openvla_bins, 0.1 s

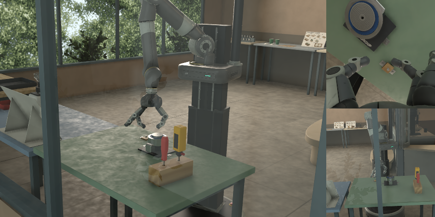R -64 96 2111, -2 100 7, -99 -3 10, 55, tips 0 -40 164, 30 124 157, 0 38 166, -30 124 157. Camera 1529, 2 -97 -26

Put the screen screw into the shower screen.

124 128 140 135 142 130 93 128 128 128 128 128 128 128 128 128 128 128 128
